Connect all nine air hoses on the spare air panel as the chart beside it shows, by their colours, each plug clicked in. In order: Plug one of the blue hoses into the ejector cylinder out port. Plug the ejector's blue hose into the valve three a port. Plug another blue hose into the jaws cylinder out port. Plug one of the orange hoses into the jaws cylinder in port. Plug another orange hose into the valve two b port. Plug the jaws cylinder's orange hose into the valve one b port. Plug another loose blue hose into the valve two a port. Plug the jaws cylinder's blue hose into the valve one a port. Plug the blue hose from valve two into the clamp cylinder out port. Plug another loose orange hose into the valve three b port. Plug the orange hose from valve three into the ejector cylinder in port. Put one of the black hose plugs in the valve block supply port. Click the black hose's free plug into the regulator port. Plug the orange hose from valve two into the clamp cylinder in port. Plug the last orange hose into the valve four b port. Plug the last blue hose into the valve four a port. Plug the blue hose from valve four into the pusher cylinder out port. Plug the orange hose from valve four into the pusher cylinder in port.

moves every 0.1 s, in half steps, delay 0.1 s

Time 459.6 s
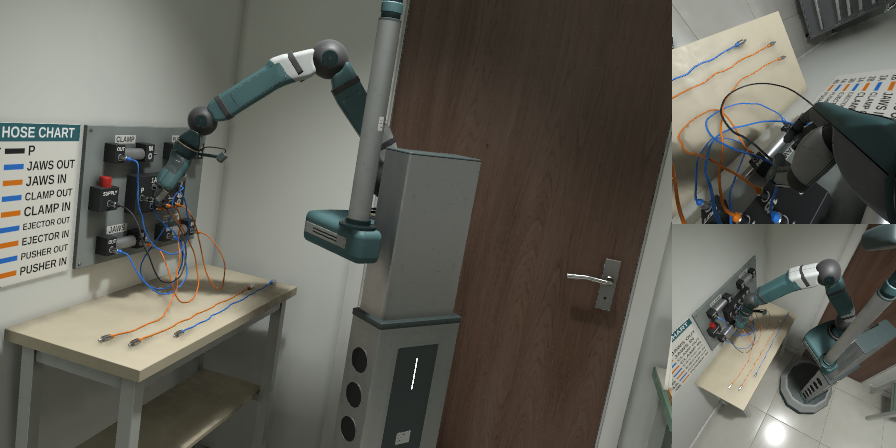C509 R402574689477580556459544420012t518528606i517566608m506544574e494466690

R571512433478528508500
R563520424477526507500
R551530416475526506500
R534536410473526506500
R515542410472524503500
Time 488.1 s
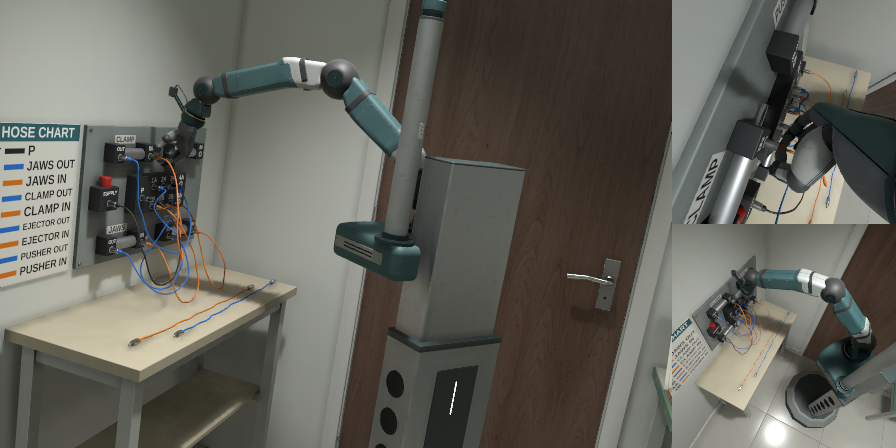C509 R386550703434564461527569567001t518534606i519556608m507544567e499480680

R495496503m500500497
R495496503t500505498i501494497m500500497
R495498503t500506497m500501498
Rt501507497i501492496
Rt502508496i502491495m500501499
Rt502509496i502490494
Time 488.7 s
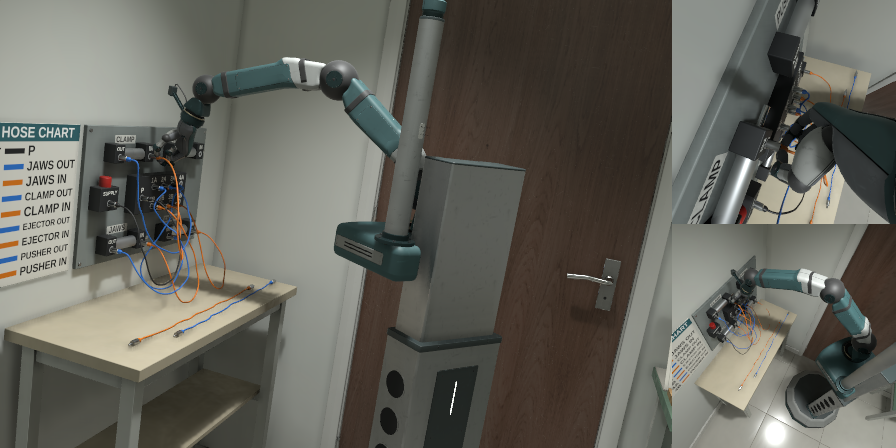C509 R385550704434564461528569567001t516535606i518557608m507545563e499481681

hold
R493498502t503514493i503486491
R489498503t504517491i504483489
R485498506i504482488
R481498506
R486498504
R493498502t504517490
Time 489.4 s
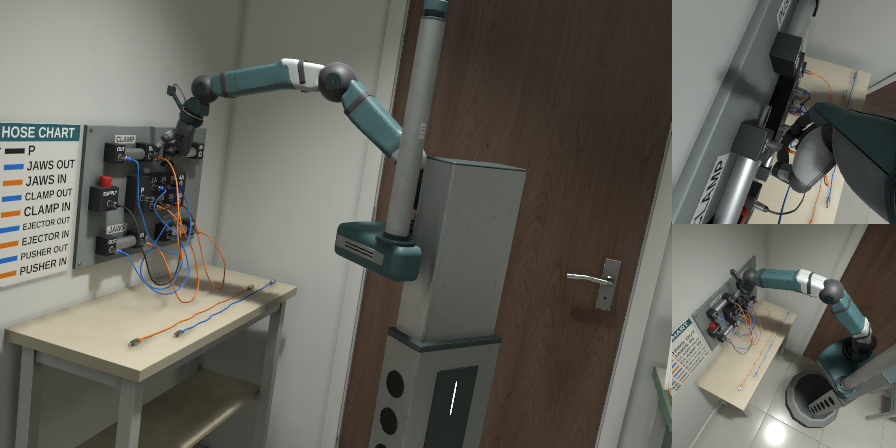C509 R384550704434564461528569567001t515535606i518557609m507545563e497482681

R497498501
hold
R497498501
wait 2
R503498499t504515491i504484489
R507498498t503513493i503485491
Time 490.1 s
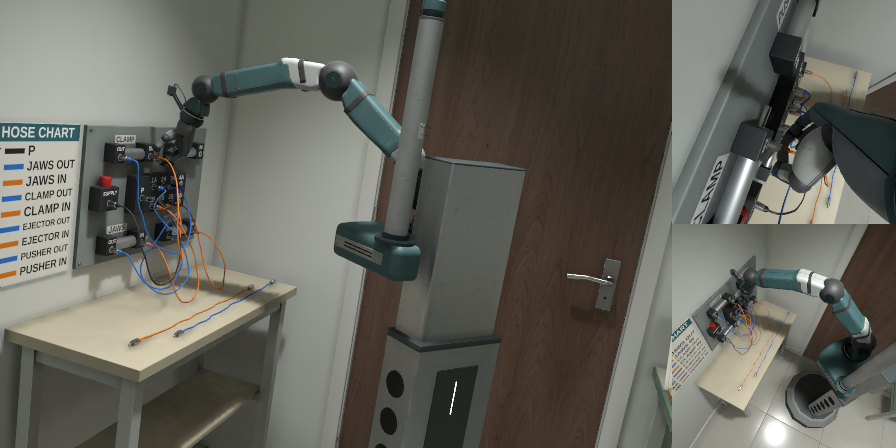C509 R384550704434564461528569567001t516535606i518557609m507545563e498481681

R507498498t503512493i503487491
Ri503488492
Rt501511494
Ri502489493
Rt501508496i502491495
